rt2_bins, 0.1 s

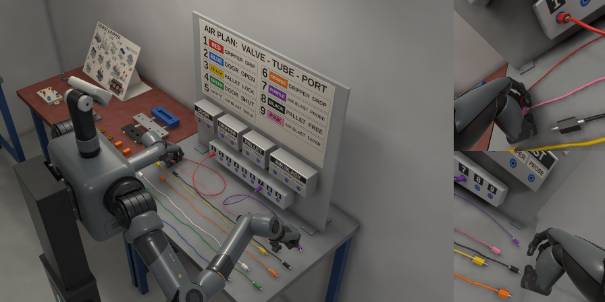R 519 -381 114, 0 2 -100, 100 -7 0, 9, tips 18 28 107, 26 64 109, 6 44 75, -13 40 67. L 527 343 -2, 1 0 -100, -95 -32 -1, 5, tips 17 -31 107, 25 -62 108, 6 -44 75, -13 -40 66. Base. Camera -334 -1164 1485, 47 61 -63, 79 -61 0

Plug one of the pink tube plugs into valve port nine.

0 128 128 128 128 128 128 230 128 128 128 128 128 128 128 128 128 128 128 128 128 128 130 128 128 128 221 128 128 128 128 128 128 128 128 128 128 128 128 128 128 128
